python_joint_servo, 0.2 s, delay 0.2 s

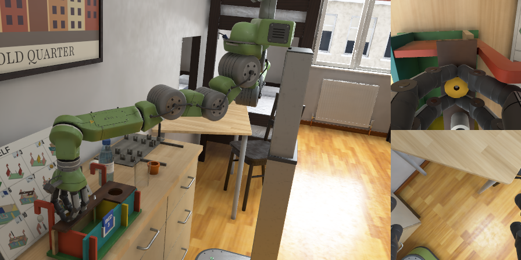R joints 91 -6 94 20 57 -112 85, 161 -721 226, 34 -28 -90, -71 -71 -5, 126, tips 18 -74 147, 18 74 147, -18 74 147, -18 -74 147. L joints 52 47 38 1 33 -103 156, 444 667 115, 0 -1 -100, 100 -6 0, 0, tips 18 8 147, 18 -5 146, -18 -7 147, -18 7 147. Torso joints 744. Base. Camera -92 1393 686, 24 -92 -32, -96 -28 9
right.servo_j([1.587, -0.097, 1.640, 0.352, 0.990, -1.946, 1.478])
right.gripper.move(0.126)
right.move_thumb(0.018, -0.074, 0.147)
right.move_index(0.018, 0.074, 0.147)
right.move_middle(-0.018, 0.074, 0.147)
right.move_ring(-0.018, -0.074, 0.147)
left.servo_j([0.916, 0.813, 0.657, 0.020, 0.572, -1.803, 2.727])
left.gripper.move(0.000)
left.move_thumb(0.018, 0.008, 0.147)
left.move_index(0.018, -0.005, 0.146)
left.move_middle(-0.018, -0.007, 0.147)
left.move_ring(-0.018, 0.007, 0.147)
torso.move(0.744)
base.move(0.000, 0.000, 0.000)

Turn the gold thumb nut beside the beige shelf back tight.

right.servo_j([1.587, -0.096, 1.639, 0.351, 0.990, -1.946, 1.477])
left.servo_j([0.916, 0.814, 0.653, 0.028, 0.575, -1.811, 2.669])
left.move_thumb(0.018, -0.007, 0.138)
left.move_index(0.018, 0.017, 0.134)
left.move_middle(-0.018, 0.014, 0.134)
left.move_ring(-0.018, -0.014, 0.135)
